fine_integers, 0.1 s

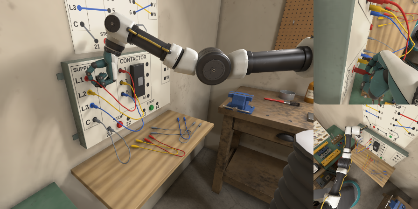R 711 -431 378, 87 17 -46, -41 -25 -88, 0, tips 17 37 105, 19 55 107, 7 43 67, -10 41 59, -21 40 54. Base. Camera 568 190 549, -15 -90 -41, -99 17 -2
71121,-43057,37791,-18016,12363,-9327,0,1653,3703,10481,1884,5501,10679,679,4324,6657,-960,4059,5934,-2102,3961,5400,0,0,0

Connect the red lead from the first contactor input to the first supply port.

71698,-44005,37901,-17997,12342,-9387,0,1864,4553,10136,2085,4550,10229,677,4321,6458,-964,4114,5756,-2102,4063,5201,-5,6,-2
